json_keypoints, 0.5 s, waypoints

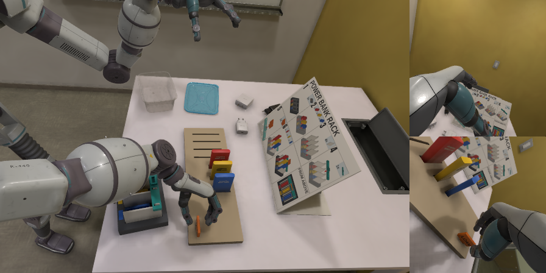R 827 -150 84, 20 -49 -85, 95 31 4, 38, tips 21 29 154, 34 87 155, 9 87 154. L 752 288 493, 64 -55 -53, -73 -64 -22, 119, tips 21 14 152, 30 -130 154, 6 -130 154. Base. Camera 845 -520 876, -7 67 -74, 97 20 10
{"right": {"points": [802.8, -91.4, 186.0, 799.4, -159.2, 82.9, 854.4, -141.0, 85.4], "thumb": [21.3, 28.5, 153.6], "index": [33.6, 87.1, 154.8], "middle": [9.3, 86.7, 154.0]}, "left": {"points": [674.7, 353.6, 557.6, 700.8, 242.8, 478.3, 802.7, 332.3, 508.7], "thumb": [21.4, 13.5, 151.9], "index": [29.9, -129.6, 153.6], "middle": [5.8, -130.1, 154.5]}, "base": [0.0, 0.0, 0.000]}

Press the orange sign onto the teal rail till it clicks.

{"right": {"points": [802.5, -92.7, 164.4, 804.5, -158.8, 61.5, 849.3, -143.9, 63.6], "thumb": [21.3, 34.9, 153.6], "index": [33.6, 81.1, 154.8], "middle": [9.3, 82.2, 154.6]}, "left": {"points": [674.7, 353.8, 557.5, 700.7, 243.2, 478.0, 802.6, 332.8, 508.2]}, "base": [-0.1, -0.2, 0.000]}
